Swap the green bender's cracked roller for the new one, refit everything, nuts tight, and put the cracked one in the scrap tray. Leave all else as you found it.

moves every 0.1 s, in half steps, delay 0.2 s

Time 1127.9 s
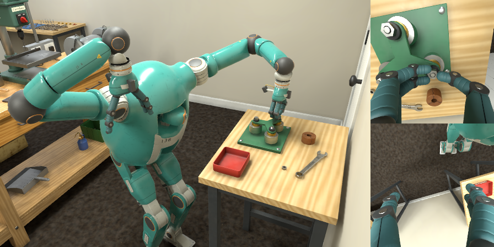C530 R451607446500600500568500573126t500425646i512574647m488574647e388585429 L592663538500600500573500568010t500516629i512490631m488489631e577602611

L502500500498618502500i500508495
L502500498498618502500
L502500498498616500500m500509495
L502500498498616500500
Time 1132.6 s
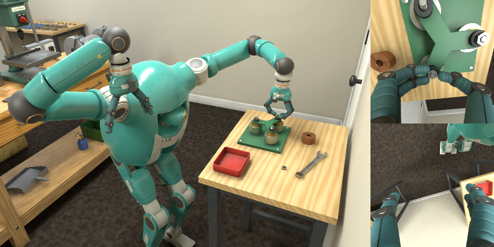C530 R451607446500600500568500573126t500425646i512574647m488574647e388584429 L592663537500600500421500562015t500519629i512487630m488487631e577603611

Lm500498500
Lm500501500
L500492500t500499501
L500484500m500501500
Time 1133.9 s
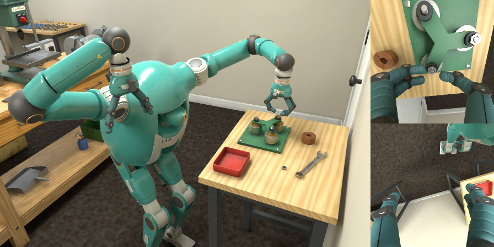C530 R451607446500600500568500573126t500425646i512574647m488574647e388584429 L592659537500600500421500562025t500521630i512480630m488479630e577602611

L496492466500476500500
L494502446500462500500
L491508432502452500500
L490510425502444500500e522508424
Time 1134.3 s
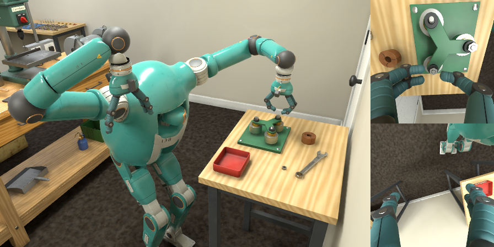C530 R451607446500600500568500573126t500425646i512574647m488574647e388584429 L591656533500600500416500554026t500522630i512479630m488478630e579603607

L490512418500442498500e518504425
L490516418500442498500
L489522421500442498500
L489534423500442498500
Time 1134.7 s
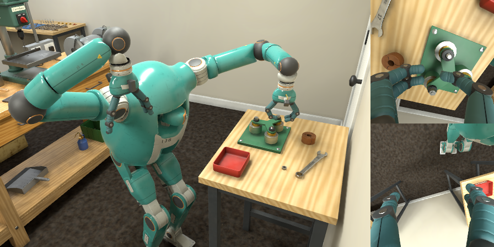C530 R451607446499600500568500573126t500425646i512574647m488574647e388585429 L589658517500600500401500517026t500522630i512479630m488478630e583605592

L491538424500444498500
L492542426500444498500
L490542425500444500500
L490542425500446500500
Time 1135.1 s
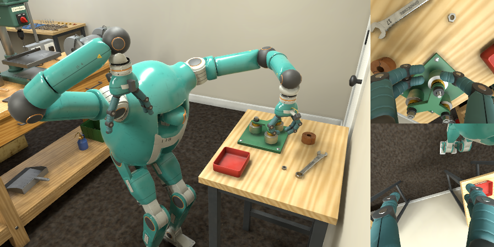C530 R451607446499600500568500573126t500425646i512574647m488574647e388584429 L587664500500600500403500474026t500522630i512479630m488478630e585608575

L490542427500446498500
L491538432500450498500
L493534440500456498500
L495526454500466498500
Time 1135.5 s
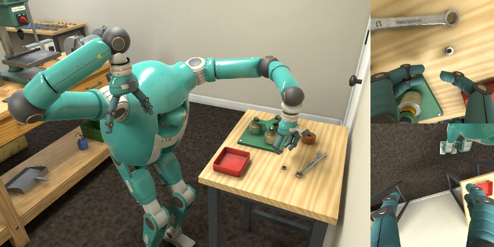C530 R451607446499600500568500573126t500425646i512574647m488574647e388584429 L585673484500600500422500437026t500522630i512479630m488478630e584614559

L496518470500478498500
L497508486498490498500
L499502496498496500500
hold
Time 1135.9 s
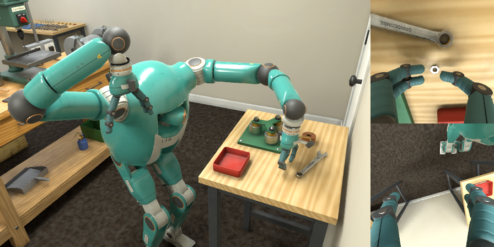C530 R451607446500600500568500573126t500425646i512574647m488574647e388584429 L584679474500600501441500419026t500522630i512479630m488478630e580617548

hold
L498502500500490500500
L496506501500480500500
L496514501500478500500e500498498
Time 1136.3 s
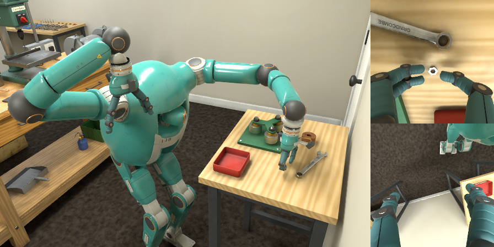C530 R451607446500600500568500573126t500425646i512574647m488574647e388584429 L583680473500600500443500418026t500522630i512479630m488478630e580618548

L498518500500482498500
L498518500500490498500
L498518500
L500510500
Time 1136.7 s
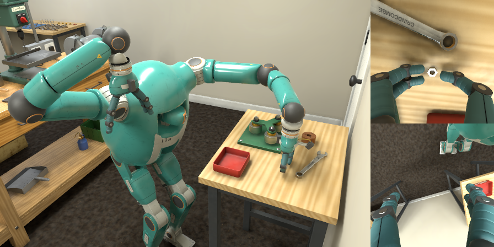C530 R451607446500600500568500573126t500425646i512574647m488574647e388584429 L583682473500600500455500411026t500522630i512479630m488478630e580618548

hold
hold
Lt500495500i500505500m500505500
hold
Lt500495500m500505500
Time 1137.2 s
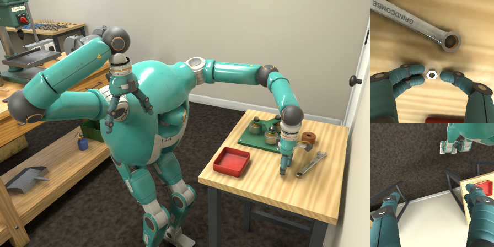C530 R451607446500600500568500573126t500425646i512574647m488574647e388584429 L582684473500600499456500410026t500522630i512479630m488478630e580619548

Lt500497500i500505500m500505500
Lt500498500i500505500m500505500
Lt500498500i500505500m500505500
Lt500497500i500505500m500505500
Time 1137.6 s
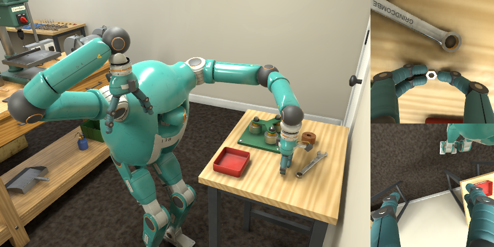C530 R451607446500600500568500573126t500425646i512574647m488574647e388584429 L583684473500600500456500410016t500517630i512484630m488484630e580619548

Lt500501500i500501500m500501500
Lt500499498i500501499m500501499
Lt500496497i500503498m500503498
Lt500494496i500504497m500504497
hold
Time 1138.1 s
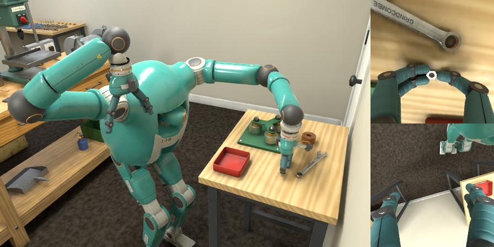C530 R451607446500600500568500573126t500425646i512574647m488574647e388584429 L583684473500600500456500410012t500517630i512488631m488488631e580619548

Lt500494498i500505498m500505498
hold
hold
L500488500m500506497
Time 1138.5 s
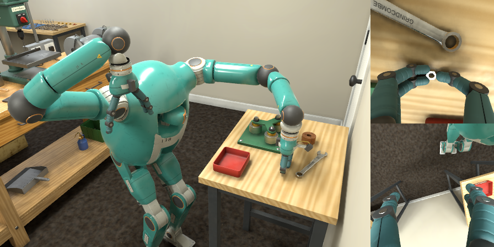C530 R451607446500600500568500573126t500425646i512574647m488574647e388584429 L583684473500600500456500410010t500515628i512488630m488488630e580619548

L500476500500496500500
L501472504500486500500
L498476513500472500500
L498480523500452500500
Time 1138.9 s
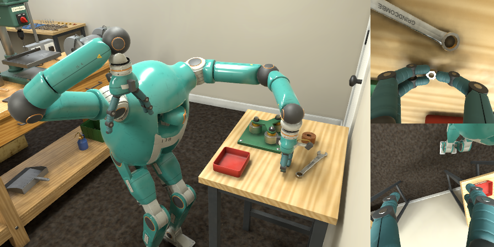C530 R451607446500600500568500573126t500425646i512574647m488574647e388584429 L583682473500600500458500409010t500515629i512488631m488488631e580618548

L498480531502434500500
L497478537502420500500
L497476539500414500500
L497476539500412500500
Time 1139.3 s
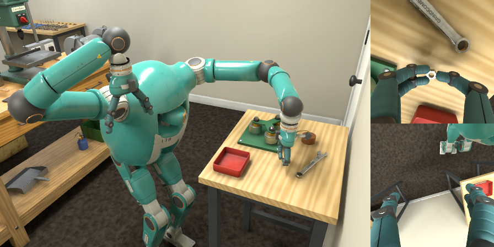C530 R451607446500600500568500573126t500425646i512574647m488574647e388584429 L582677478500600500490500400010t500515629i512488631m488488631e582615553

L497474539502410500500
L497474539502410500500
L495476540500410498500e504472540
L496476542500410498500e502472542
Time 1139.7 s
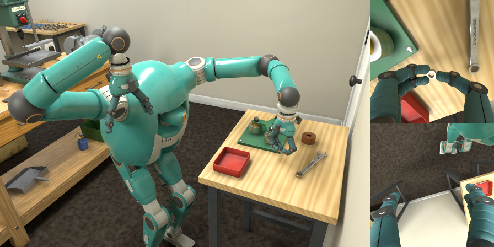C530 R451607446500600500568500573126t500425646i512574647m488574647e388584429 L582672486500600500553500415010t500515629i512488631m488488631e584611561

L498476541502410500500
L497476539502410500500
L495476540502410500500
L497474539500412500500t500495498i500506497
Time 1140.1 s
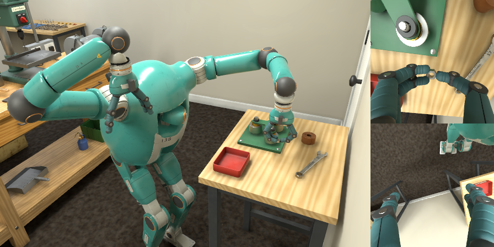C530 R451607446500600500568500573126t500425646i512574647m488574647e387584429 L581666495500600500594499467010t500515629i512488631m488488631e584606570

L497476539500412500500
L498480541500410500500
L496482542502410500500
L495488538502414500500
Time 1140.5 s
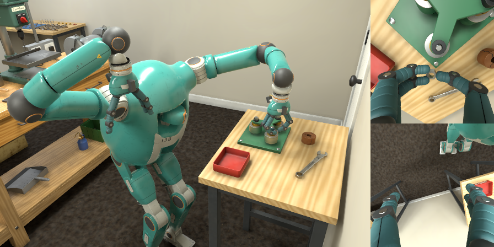C530 R451607446500600500568500573126t500425646i512574647m488574647e387584429 L580661504500600500595500533010t500515629i512488631m488488631e584603579

L497494535502422500500e492484534
L499498527500438500500
L499498518500458500500
L500504508500478500500
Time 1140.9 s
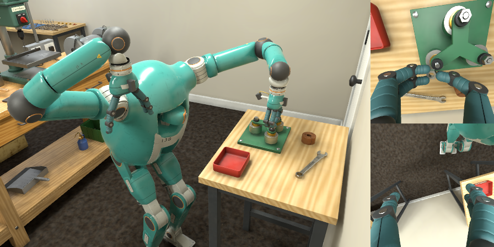C530 R451607446500600500568500573126t500425646i512574647m488574647e387584429 L580659512500600500557500582010t500515629i512488631m488488631e583600587

L501510504
L500508500
hold
hold
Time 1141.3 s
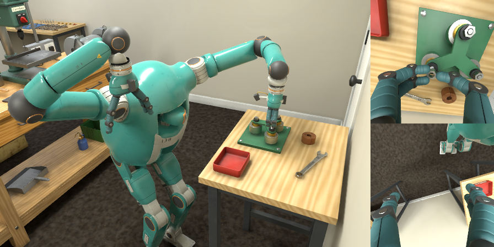C530 R451607446500600500568500573126t500425646i512574647m488574647e388584429 L579659515500600500539500592010t500515629i512488631m488488631e582599590

hold
L502508502
L502514502
L502514502
L500510500500508500500
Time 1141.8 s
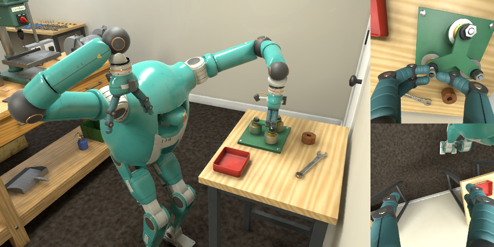C530 R451607446500600500568500573126t500425646i512574647m488574647e388584429 L580660515500600500539500592010t500515629i512488631m488488631e583600590

L502506498500548500500
L502504498500592500500
L502502500500614500500
L502502500498620502500e500502500
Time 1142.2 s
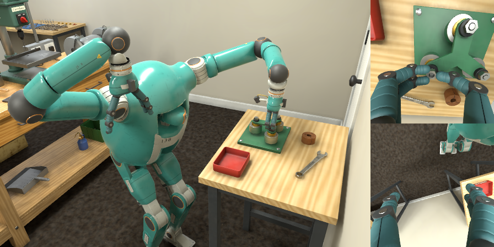C530 R451607446500600500568500573126t500425646i512574647m488574647e388584429 L580662515500600500553500585010t500515629i512488631m488488630e583601590

L504502497498620502500
L504502497500618500500
L502502498500618500500
L502502498498620502500e502506498
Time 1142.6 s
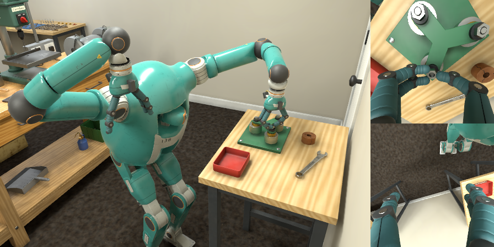C530 R451607446500600500568500573126t500425646i512574647m488574647e388585429 L580662515499600500599501514010t500515630i512488631m488489630e583602590

L502502498498620502500
L502502498498618500500
L502502498498618500500e500502498
L502502498500620502500
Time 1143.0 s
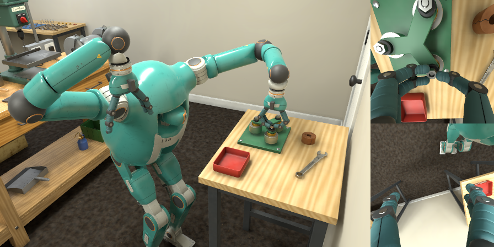C530 R451607446500600500568500573126t500425646i512574647m488574647e388584429 L580662515500600500574500432010t500515629i512488631m488488630e584603590

L502502498500620502500
L502502498498618502500
L502502498498618500500e502506502
L502502498498620500500
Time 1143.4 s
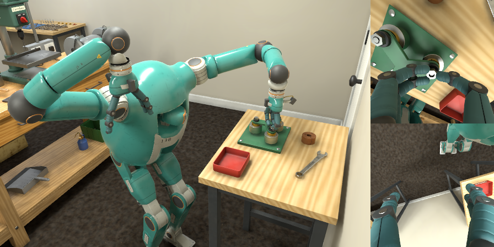C530 R451607446500600500568500573126t500425646i512574647m488574647e388584429 L580662515500600501494501400010t500515629i512488631m488488630e584605589

L500502498498620502500
L500502498498618502500e502500500
L500502498498618502500
L500502498498620502500
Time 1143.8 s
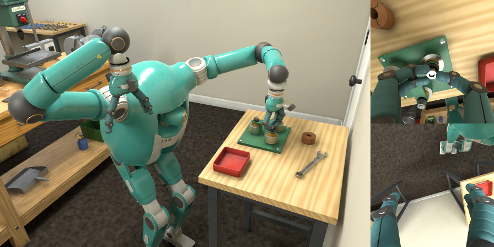C530 R451607446500600500568500573126t500425646i512574647m488574647e388585429 L580663515500600500419500442010t500515629i512488631m488488630e584606589

L500502498500620502500
L500502498500620502500e501504496
L500502500498618502500
L500502500498618502500
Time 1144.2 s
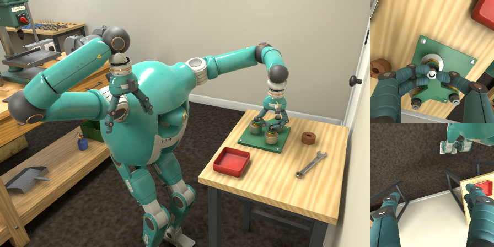C530 R451607446500600500568500573126t500425646i512574647m488574647e388585429 L580663515500600500404500527010t500515629i512488631m488489630e584607590

L500502500500620502500
L500502500500612502500e501504496
L500502500500570502500
hold
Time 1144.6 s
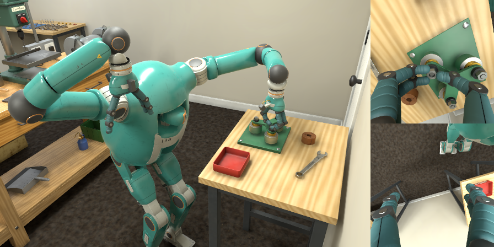C530 R451607446500600500568500573126t500425646i512574647m488574647e388584429 L580663515500600500460500592010t500515630i512488631m488489630e584609590

L500502500500504500500i500507496m500504498
hold
hold
L500502500500494500500t500496498i500505497m500503498
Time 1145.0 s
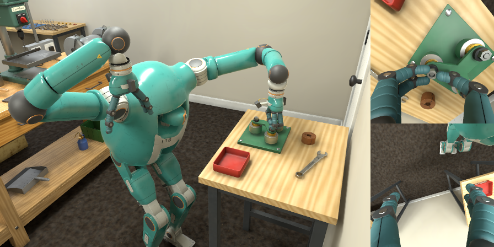C530 R451607446500600500568500573126t500425646i512574647m488574647e388585429 L580663515500600500490500600010t500515630i512488631m488489630e584609590

L500502500500484500500t500499499i500502499m500501499
L500502498502446500500t500501500i500499500m500499500
L502502498502404500500t500502500i500497500m500498500
L502500498500386498500t500503500i500496500m500497500e498490502
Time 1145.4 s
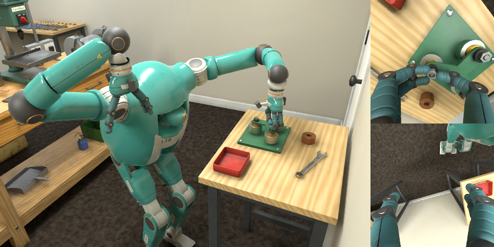C530 R451607446500600500568500573126t500425646i512574647m488574647e388585429 L580663515500600500485500599010t500516629i512488630m488488630e584608590

L500500498500382498500t500504500i500495500m500495500
L500498498502382498500m500496500
L500502500502382500500t500501500i500497500m500496500
L500500500500382498500e498490502
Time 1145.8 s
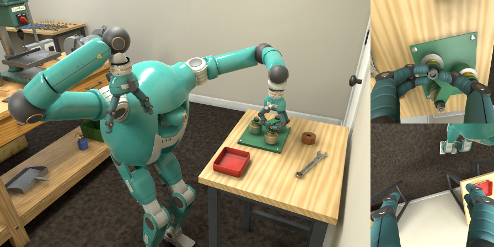C530 R451607446500600500568500573126t500425646i512574647m488574647e388584429 L580663514500600500420500560017t500519630i512485630m488485630e584607590

L500500500500382498500t500499500
L500498500502382498500
L502500500502382498500
L502500500500382498500
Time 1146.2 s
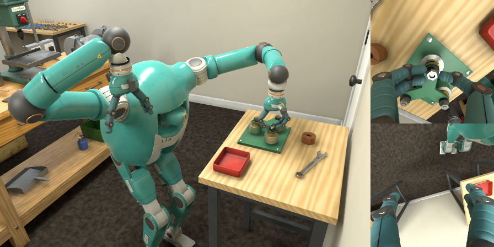C530 R451607446500600500568500573126t500425646i512574647m488574647e388584429 L580663514500600500403500476021t500520630i512482630m488482630e584606589

L500500500500382498500e500492502
L500500500500382500500
L500498500502382498500
L500500502502382498500e500492500
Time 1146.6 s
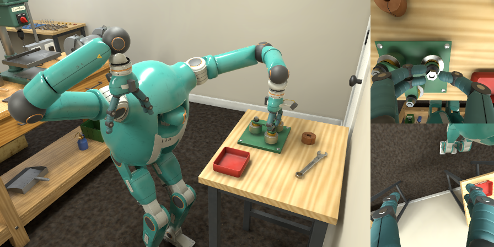C530 R451607446500600500568500573126t500425646i512574647m488574647e388584429 L580663514500600500457500410021t500520630i512482630m488482630e584605589

L500500500500382498500
L500500500500382498500
Re500504500 L500502500502382500500e498492498
L500500500502382500500
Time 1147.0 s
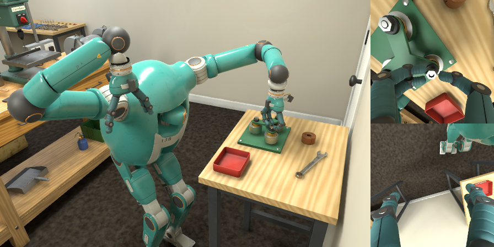C530 R451607446500600500568500573126t500425646i512574647m488574647e387584430 L580662514500600500543499410021t500520630i512482630m488482630e584604590

L500498500500382498500
L500498502500382498500
L500500502500382498500
L500500500502382500500e497490496
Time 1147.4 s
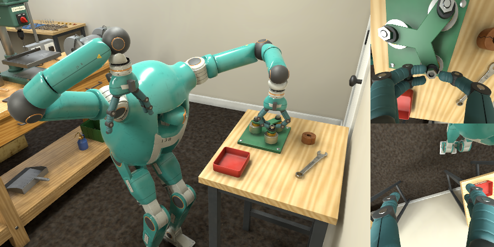C530 R451607446500600500568500573126t500425646i512574647m488574647e387584429 L580663514500600500597500475021t500520630i512482630m488482630e583603590

L500500500502382500500
L500498500500382498500
L500498500500390498500
L500500500500430500500
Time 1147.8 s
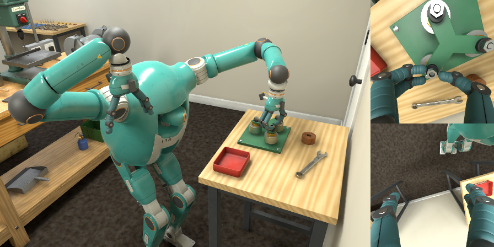C530 R451607446499600500568500573126t500425646i512574647m488574647e388585429 L580663515500600500581500559021t500520630i512482630m488482630e583601590

hold
hold
hold
Lt500494500i500505500m500504500
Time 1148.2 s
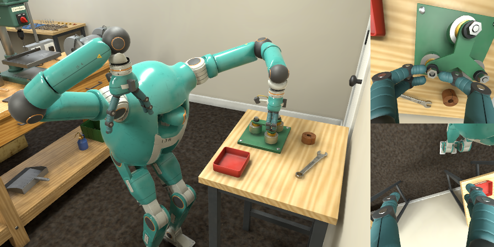C530 R451607446500600500568500573126t500425646i512574647m488574647e388585429 L580662515500600500539500592021t500520630i512482630m488482630e583601590

hold
Li500505500m500504500
Lt500502499i500505500m500504500
Lt500502499i500505500m500504500
Li500505500m500504500
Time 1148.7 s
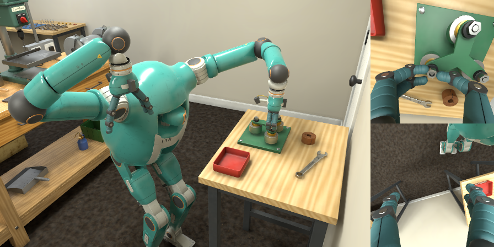C530 R451607446500600500568500573126t500425646i512574647m488574647e388585429 L580662515500600500540500592013t500516630i512486630m488485630e583601590

Lt500501500i500499500m500504500
Lm500504500
Lm500505500
Lt500497499i500503499m500501499
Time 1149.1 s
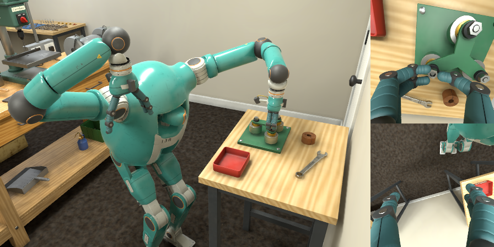C530 R451607446500600500568500573126t500425646i512574647m488574647e388585429 L580662515500600500540500592011t500518629i512490631m488489630e583601590

Lt500495498i500505498m500501498
Lt500496499i500505499m500500499
L500502500500526500500t500496499i500505498m500501499
L500502500500574500500m500502499e500498498
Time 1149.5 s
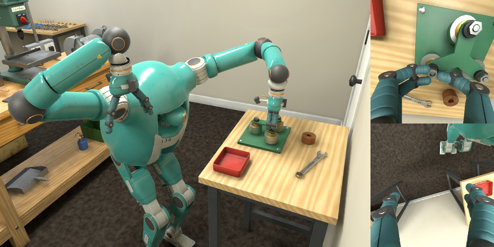C530 R451607446500600500568500573126t500425646i512574647m488574647e388585429 L580662515500600500540500592009t500516629i512489631m488491630e583601590

L500502500500606500500t500496498i500506497
L500502500500618502500t500495498m500503499
L502502500500618502500i500507497
L502502500498618502500t500494497
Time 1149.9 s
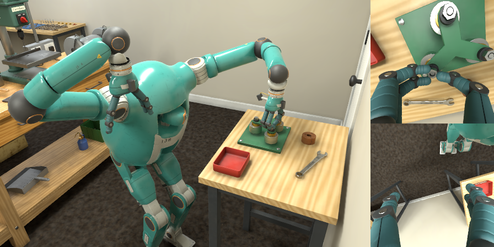C530 R451607446500600500568500573126t500425646i512574647m488574647e388585429 L580662515500600500583500555009t500516629i512489631m488491630e583601590

L502502500498620502500i500508496m500504498e501504504
L502502500498620500500
L502502500500618500500
L502502500500618502500e502506498
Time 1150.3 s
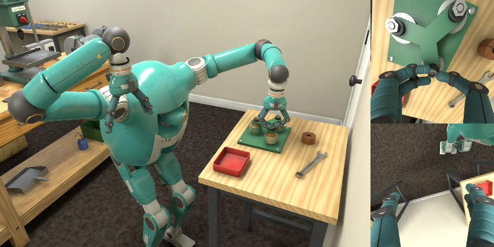C530 R451607446500600500568500573126t500425646i512574647m488574647e388584429 L580662515500600500595500470008t500515629i512489631m488491630e583603590

L504502499498620502500
L504502499498620502500
L504502499498618500500e498502502
L504502497498618500500
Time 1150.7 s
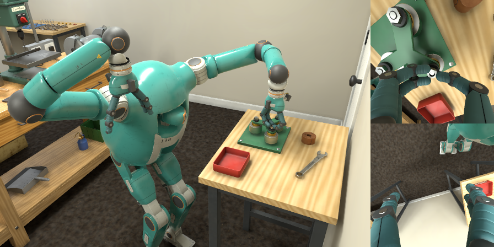C530 R451607446500600500568500573126t500425646i512574647m488574647e388584429 L580662515500600500536500407008t500515629i512489631m488491630e584604590

L504502497498618502500
L504502497500620502500
L502502498498620500500e502502498
L502502498498618502500m500503499
